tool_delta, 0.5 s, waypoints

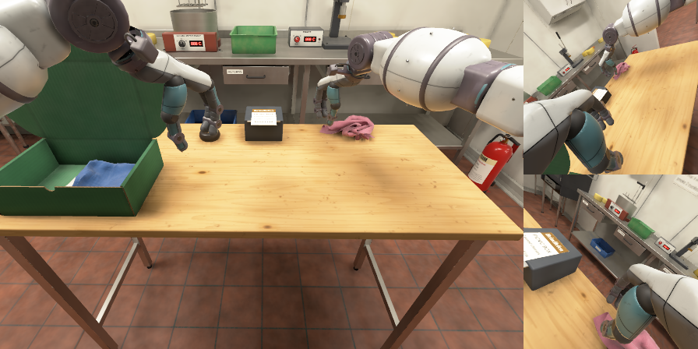R 212 360 794, 0 100 1, -31 -1 95, 37, tips 21 29 153, 30 86 155, 6 87 155. L -132 247 462, 0 100 0, -57 1 -82, 56, tips 22 -20 153, 30 -96 155, 6 -96 154. Base. Head 0 37. Camera 414, 0 60 80, 100 0 0

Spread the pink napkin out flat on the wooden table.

R499502534500500497499t500500501i500500500m500500500 L500500500t500500500i500500500m500500500 B500500500
